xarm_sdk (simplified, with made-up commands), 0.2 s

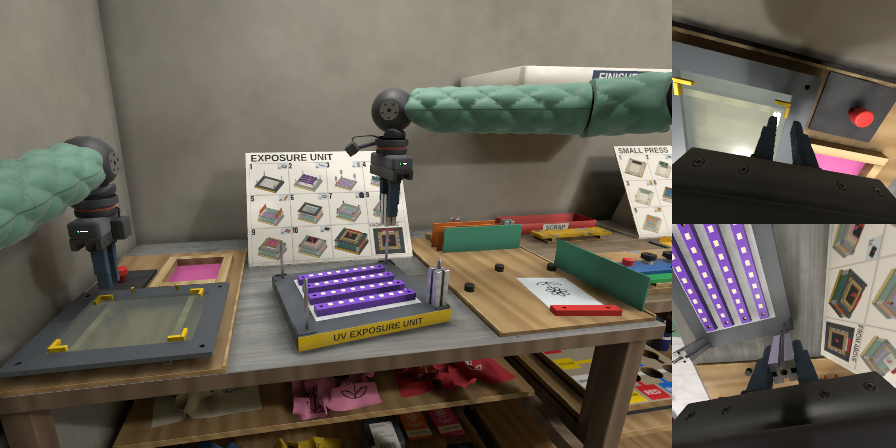R 797 -373 160, 0 0 -100, 97 -26 0, 26. L 949 162 74, 0 1 -100, 91 -41 0, 20. Base. Camera 213 161 353, 80 -54 -28, -56 -83 0
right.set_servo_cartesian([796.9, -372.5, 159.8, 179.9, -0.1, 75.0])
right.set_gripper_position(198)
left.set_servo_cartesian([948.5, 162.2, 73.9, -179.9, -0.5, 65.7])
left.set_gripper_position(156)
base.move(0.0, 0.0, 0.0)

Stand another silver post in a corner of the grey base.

right.set_servo_cartesian([797.1, -372.6, 159.0, 179.9, -0.1, 75.0])
right.set_gripper_position(0)
left.set_servo_cartesian([948.6, 162.4, 73.7, -179.9, -0.5, 65.7])
